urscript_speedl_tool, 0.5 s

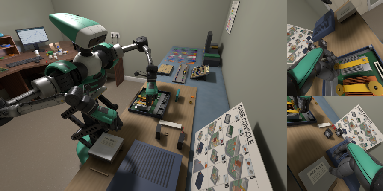R -154 481 457, 0 100 0, 100 0 8, 32, tips 15 23 125, 23 71 126, 6 70 126, -10 40 66, -22 39 60. L 31 564 762, 2 100 1, 7 -1 100, 17, tips 15 -31 124, 24 -64 125, 6 -63 125, -10 -43 56, -22 -42 51. Base. Camera 644, -1 55 83, 100 1 0

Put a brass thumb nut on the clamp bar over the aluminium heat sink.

speedl(in_tool([0.000, 0.000, 0.000, 0.00, 0.00, 0.00]), a=5) # right
rq_move(171) # right
set_thumb([0.000, 0.000, 0.000]) # right
set_index([0.000, 0.000, 0.000]) # right
set_middle([0.000, 0.000, 0.000]) # right
set_ring([0.000, 0.000, 0.000]) # right
set_little([0.000, 0.000, 0.000]) # right
speedl(in_tool([-0.001, -0.001, 0.002, 0.00, 0.00, 1.86]), a=5) # left
rq_move(249) # left
set_thumb([0.000, 0.000, 0.000]) # left
set_index([0.000, 0.000, 0.000]) # left
set_middle([0.000, 0.000, 0.000]) # left
set_ring([0.000, 0.000, 0.000]) # left
set_little([0.000, 0.000, 0.000]) # left
set_base([0.000, 0.000, 0.000])
